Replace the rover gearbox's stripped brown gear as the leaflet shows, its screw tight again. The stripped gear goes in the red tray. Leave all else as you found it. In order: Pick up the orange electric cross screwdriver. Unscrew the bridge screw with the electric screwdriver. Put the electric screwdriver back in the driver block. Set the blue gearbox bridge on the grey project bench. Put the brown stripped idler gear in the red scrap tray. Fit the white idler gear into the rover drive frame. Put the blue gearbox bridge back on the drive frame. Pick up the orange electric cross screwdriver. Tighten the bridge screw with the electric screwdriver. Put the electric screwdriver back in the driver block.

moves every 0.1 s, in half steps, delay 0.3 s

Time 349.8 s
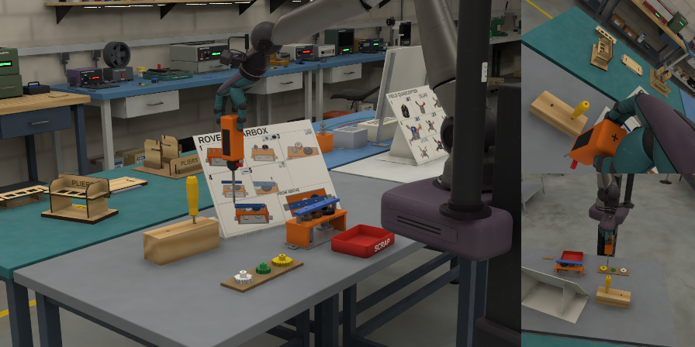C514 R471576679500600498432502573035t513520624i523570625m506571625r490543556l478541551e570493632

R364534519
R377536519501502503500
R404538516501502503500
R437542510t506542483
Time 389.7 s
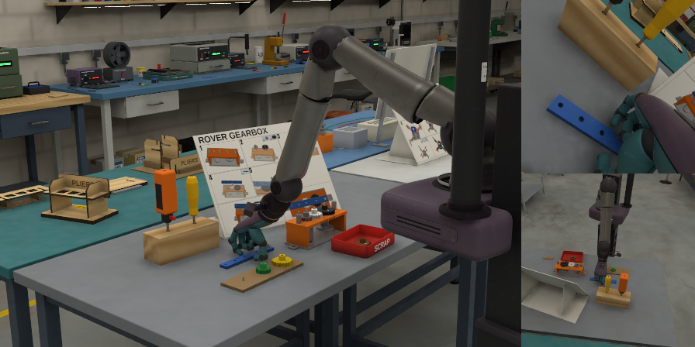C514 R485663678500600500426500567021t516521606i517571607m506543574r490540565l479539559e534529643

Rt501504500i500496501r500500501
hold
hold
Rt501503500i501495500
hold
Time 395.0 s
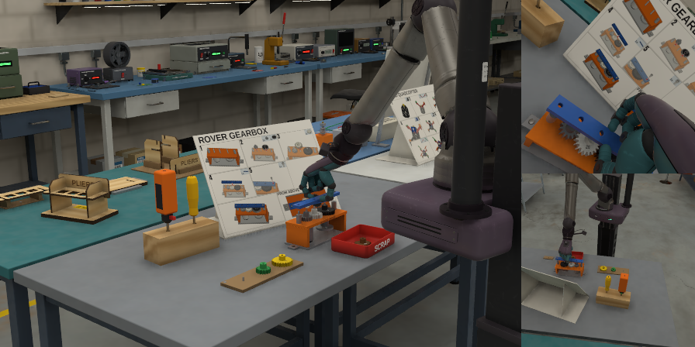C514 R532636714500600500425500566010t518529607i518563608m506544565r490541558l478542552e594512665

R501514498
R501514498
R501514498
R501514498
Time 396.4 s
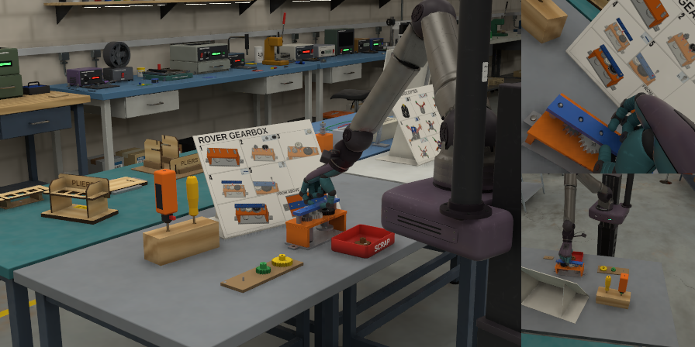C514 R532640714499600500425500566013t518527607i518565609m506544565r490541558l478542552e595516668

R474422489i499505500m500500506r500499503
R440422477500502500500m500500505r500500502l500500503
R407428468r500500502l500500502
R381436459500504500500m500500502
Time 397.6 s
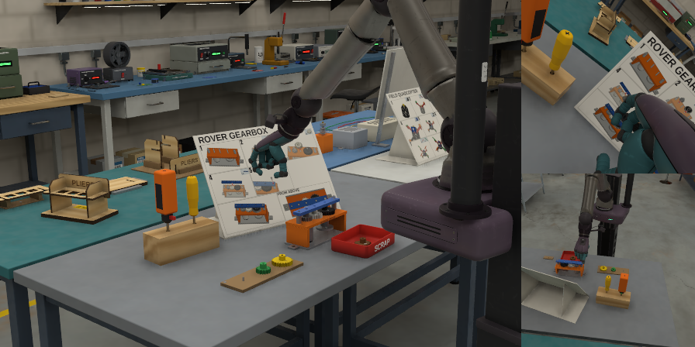C514 R494614702500600499427500568027t517518606i516576608m506543574r490541566l478539559e564501642

R368440455500504500500
R369440455500504500500
R369440455500504500500
R369440455502504501500
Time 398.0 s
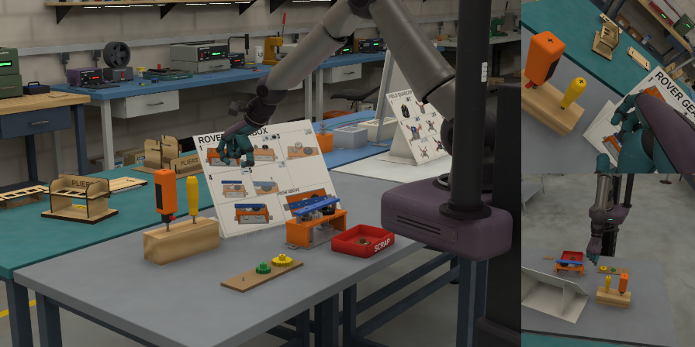C514 R473605695500600500429500570027t517518606i516576608m506543574r490541566l479539560e551503631

R370440453502504501500
R376444455502504501500
R389452460500504500500
R413474470
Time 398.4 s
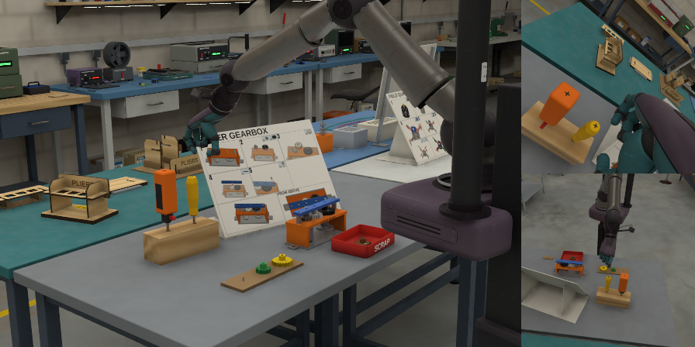C514 R452596689500600500430500571027t517518606i516576608m506543574r490541566l479539560e540508624

R439498479500502500500
R466508488
hold
hold
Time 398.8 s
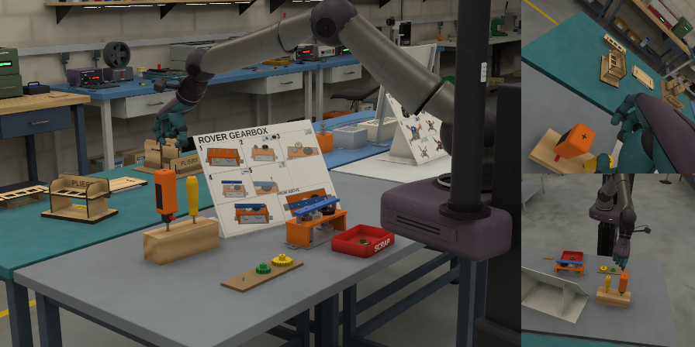C514 R437591684500600500431501573027t517518606i516576608m506543574r490541566l479539560e532516622

hold
hold
hold
hold
R506498500
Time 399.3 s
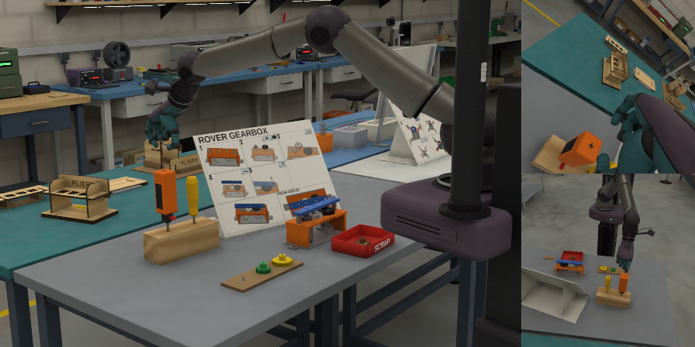C514 R434592683500600500432500573027t517518606i516576608m506543574r490541566l479539560e530518622

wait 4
Rt500500502i500501502m500500501
Rt501496508i500507510m499501511
Rt501487515i502518516m499514535
Rt500477515i505525513m499537546
Rt498476508i507519505m501557535
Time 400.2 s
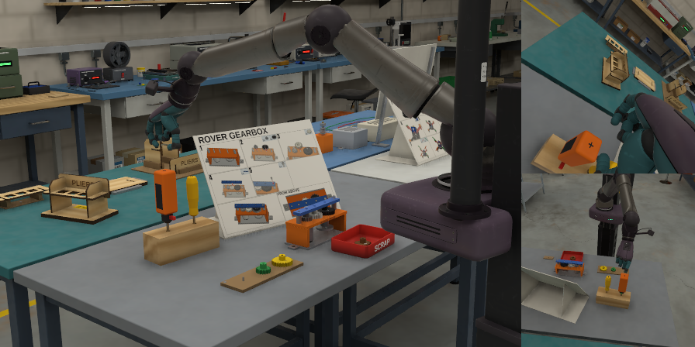C514 R435592683500600500432500573029t517517610i516579612m506543578r490541566l479539560e531518622

Rt500484501i504506500m501542514
Rt498493498i503502499m501527501
Rt499498499
Rm500506500
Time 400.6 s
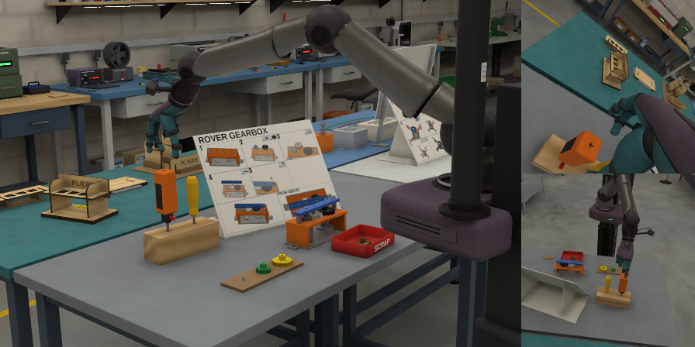C514 R435592683500600500432500573090t516492624i522604625m505589626r490541566l479539560e531518622

hold
hold
hold
hold
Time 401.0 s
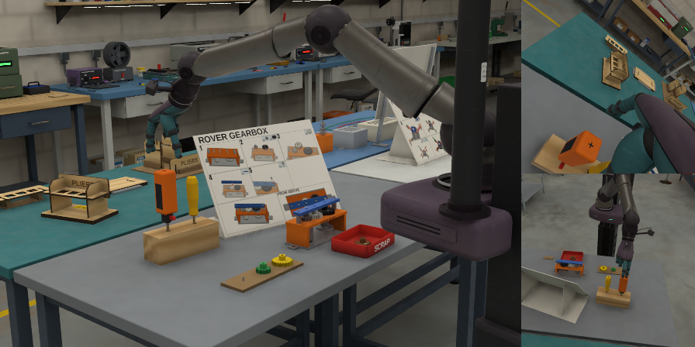C514 R435592683500600500432500573096t515488623i523601626m506606625r490541566l479539560e531518622

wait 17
R504524501t500504501i500501500m500497500
R503550503t500518502i500491500m500488500
R502578505m500488500
R502586505t500513500i501491499m500488500
R503578503t500503500i501493499m500490500
R504562499t500502500i500497500m500495500
R503538499t500502500i500501500m501500500
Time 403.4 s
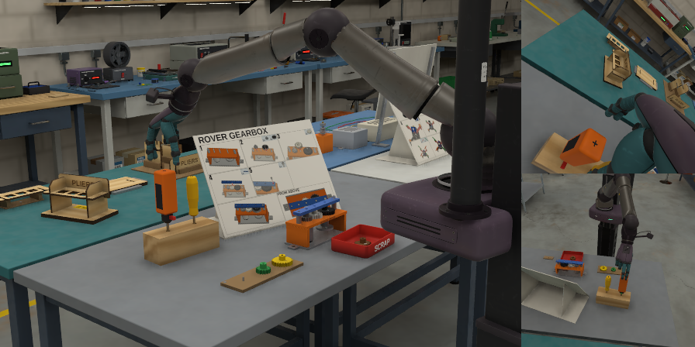C514 R435600684500600500431500573074t515504625i523592626m506595625r490541566l479539560e528521623

Rt500507500i500499500m501500500r500500499l500500499
R503506499t500501500i500497500m500497500r500499500l500500501
Rt500502500i500498500r500500499l500500499
Rt500497500i500499500r500500501l500500501
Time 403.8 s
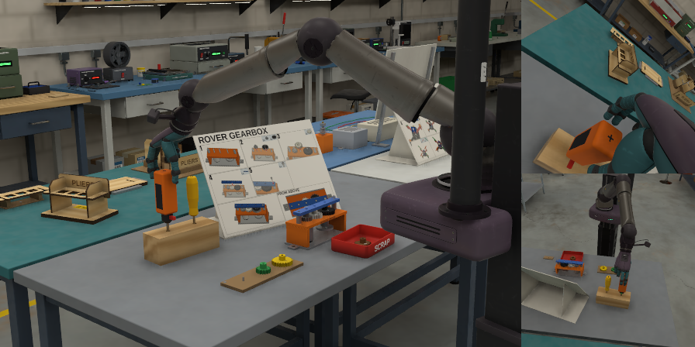C514 R435609684500600500431500573066t515508625i524589626m506589625r490541566l479539560e527525623

hold
Rt500505500i500495500m500494500
R504500499t500511500i500488500m500488500
R504502499t500511500i500488500m500488500l500500499
Rt500510500i500488500m500488500r500500499
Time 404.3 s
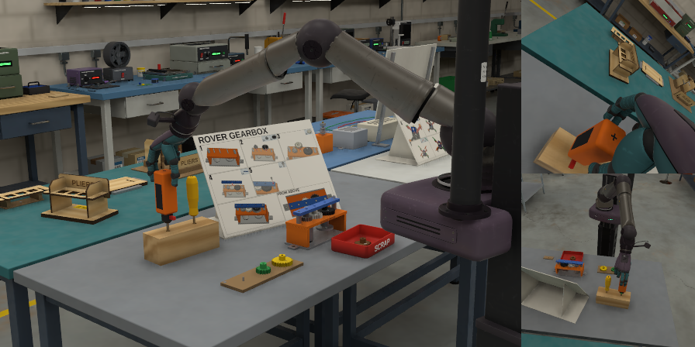C514 R435610684500600500431500573062t515508625i524586625m506585625r490540567l479539560e526525623

R502502501t500510500i500487500m500488500
Rt500500499i500498500m500499500
Rt501518496i499495498m500495497r500500499l501500499
Rt503535489i498488496m499488494r500500497l501500497
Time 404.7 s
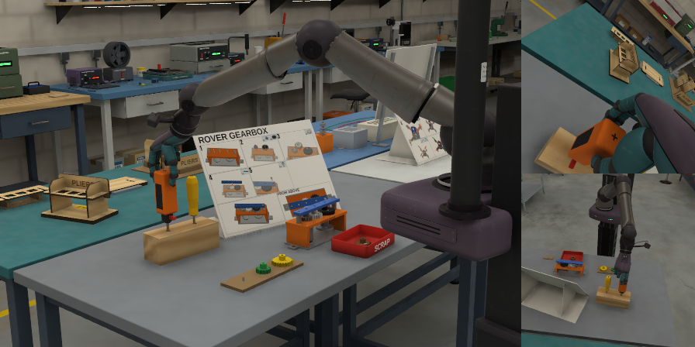C514 R435610684500600500431500573039t515518625i524572626m506572626r490540566l478539559e526525623

R504496499t504544483i497480494m499481492
R504480499t504541484i498479494m499480492r500500497l501500497
R504460499t504542483i498477493m500478491r500500497e503488491
R503430499l501501498e510478489
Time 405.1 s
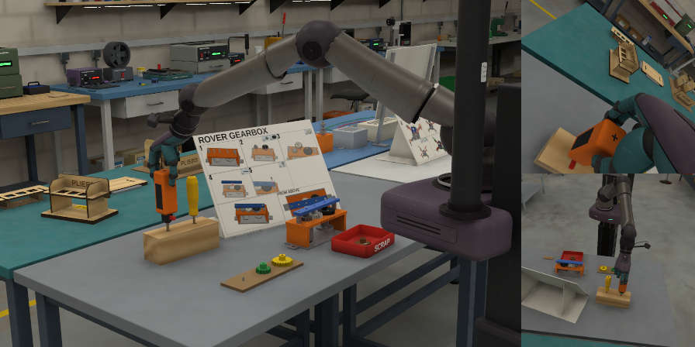C514 R434610684500600500432500573036t515520624i524572625m506572625r490540564l479539557e526525623

R504402499r500500497l500500498e517470489
R510378497e526460492
R522368499r500501497l500500498e534450493
R552376501e552430490
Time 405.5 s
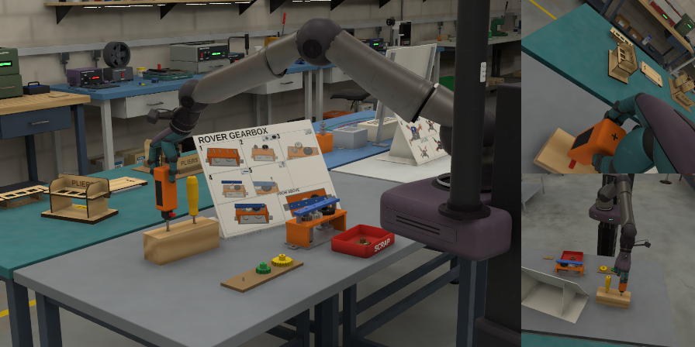C514 R435605684500600500432500573035t515521624i524571625m507571625r490540561l479540555e528522622

R586394502
R613412503t505543482r500501499l500501499
R627422505
R631432511
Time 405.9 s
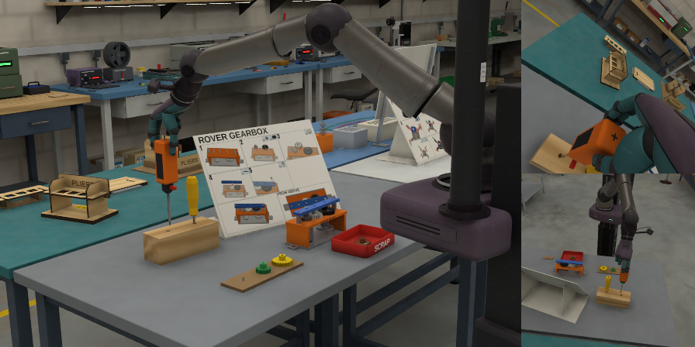C514 R440585684500600500432500573035t515521624i525571625m508571625r490541558l479540552e535512620

R635444519t506543482r499501499l500501499
R638456530
R638470541
R636482553
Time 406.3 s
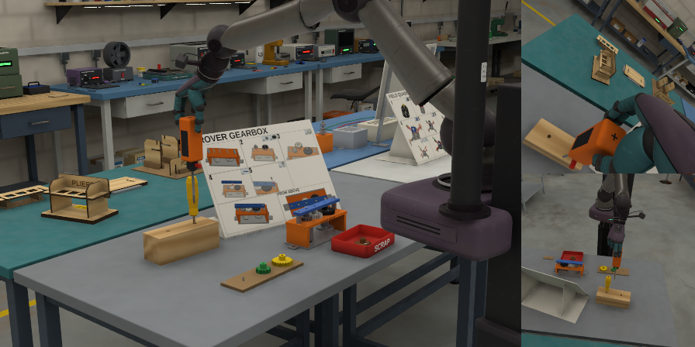C514 R457575685500600500432500573035t515521624i525571625m508572625r490542557l478541552e550498617

R634492561
R632500566
R631504568
R630506570
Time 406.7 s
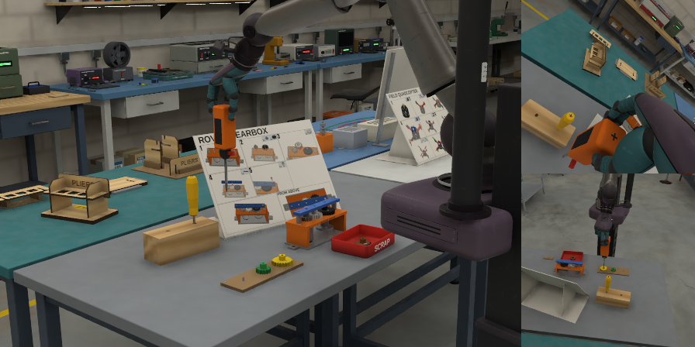C514 R480571693500600500431500573035t516521624i525571625m508571625r490542556l478541551e563491618

R632506571
R630506570
R630506570
R630506572
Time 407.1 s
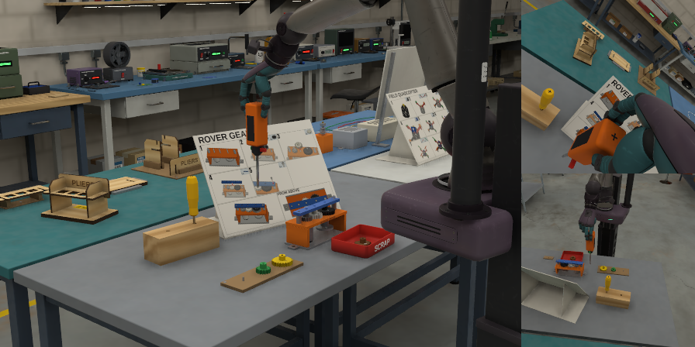C514 R497572702500600500431500573035t516521624i525571625m508571625r490542556l478541551e573488622

R630506572
R630504572
R628506569
R620506564
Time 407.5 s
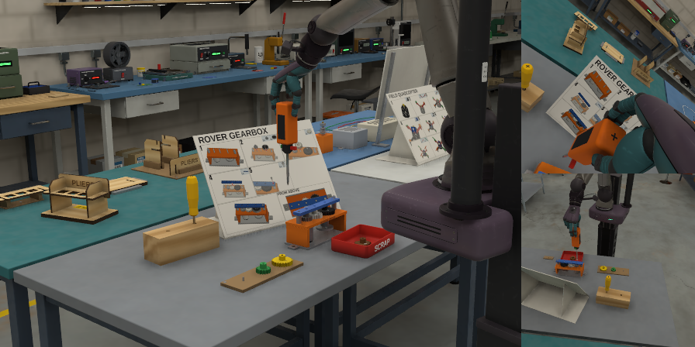C514 R517573713500600500431500573035t516521624i525571625m508571625r490542556l478541551e581487626

R605508557
R579518542
R552526526
R528524512
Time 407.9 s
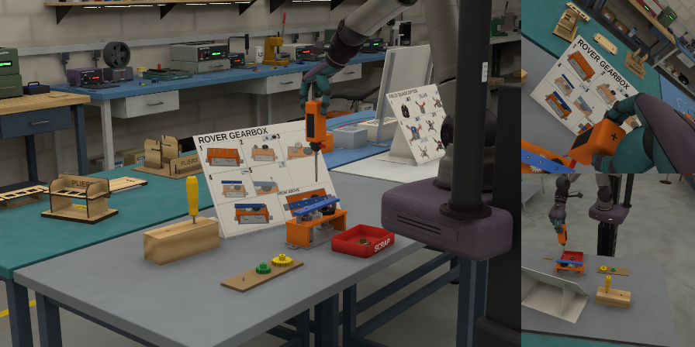C514 R536575724500600500431500573035t516521624i525571625m508571625r490542556l478541551e587488631

hold
hold
hold
hold
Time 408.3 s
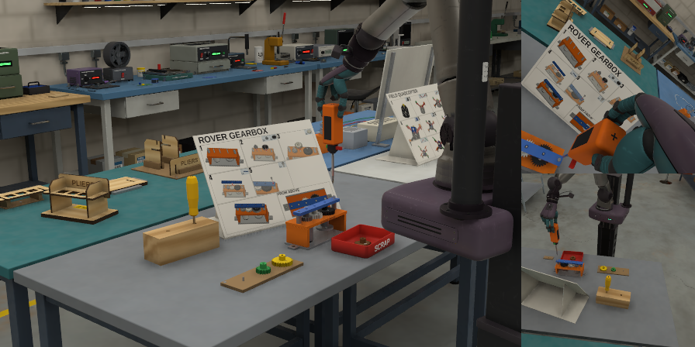C514 R544579729500600500432500573035t516521624i525571625m508571625r490542556l478541551e589489634

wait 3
R499496496
hold
hold
Rt506543482r500501499
hold
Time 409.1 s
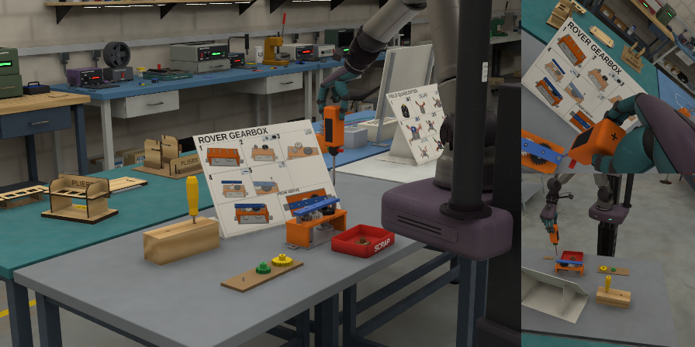C514 R544579728500600500432500573035t516521624i525571625m508571625r490542556l478541551e589489634

hold
R503514499
R505528498501500503500
R505536498
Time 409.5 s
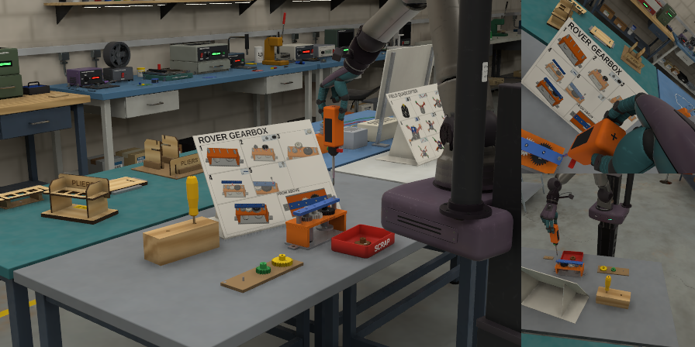C514 R544579728500600500432500573035t517521624i525571625m508571625r490543556l478541551e589489634

R505532498
R505526498
R503522499
R501520498
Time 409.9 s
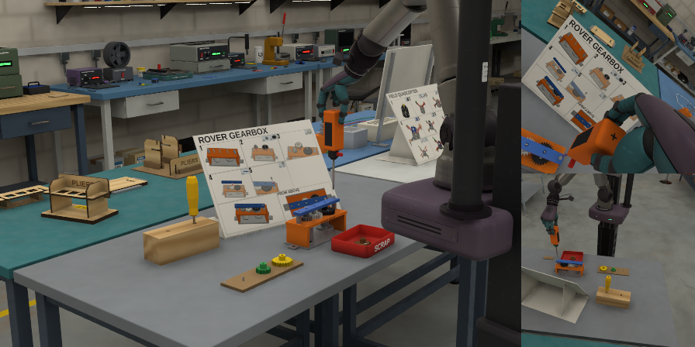C514 R544583728499600500431499573035t517521624i524571625m508571625r490543556l478541551e589490636

R501518498
R501520496
R503524497
hold
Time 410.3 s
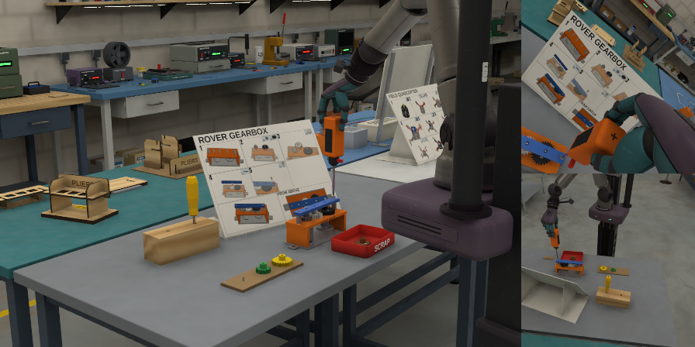C514 R544586728499600501432499573035t517521624i524571625m508571625r490543556l478541551e590491638

R503524497
Rt503542483
hold
hold
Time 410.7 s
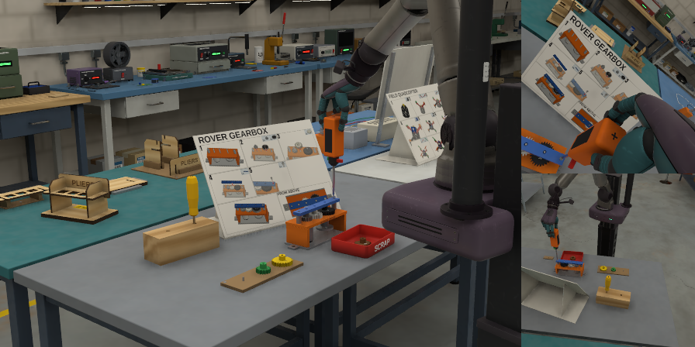C514 R544587728499600501432498573035t517521624i524571625m508571625r490543556l478541551e590491638

hold
hold
hold
R501524496
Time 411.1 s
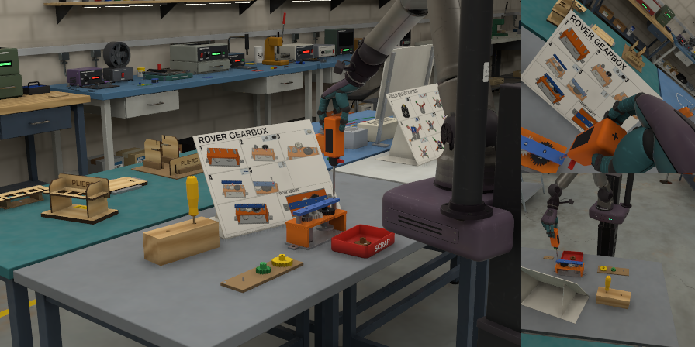C514 R544587729499600501432498573035t516521624i524571625m508571625r490543556l478541551e590491638

hold
hold
hold
hold
